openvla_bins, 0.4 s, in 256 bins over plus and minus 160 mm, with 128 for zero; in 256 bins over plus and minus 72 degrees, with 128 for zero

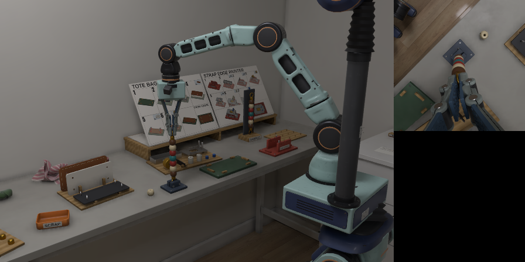R -92 -4 1504, 0 96 29, -98 6 -18, 3. Base. Camera 677, -1 -95 -30

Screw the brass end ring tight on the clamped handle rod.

128 128 128 128 152 136 0 128 128 128
